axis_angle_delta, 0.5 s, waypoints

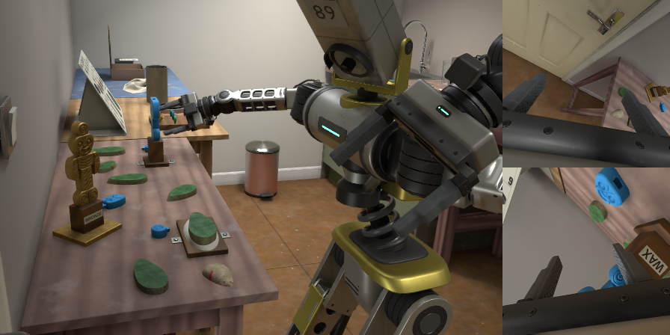R 333 -701 115, 92 -25 -31, -13 56 -82, 73. L 278 411 316, 72 -14 -68, 14 -93 34, 110. Base. Camera 569 849 514, -31 -89 -33, -95 31 4

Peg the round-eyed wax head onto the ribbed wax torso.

right position: 1.0 -3.2 -4.2; rotation: 0.83 0.41 -0.38 35.4; gripper: 7.7
left position: 0.0 0.0 0.0
base: 0.0 0.0 0.0
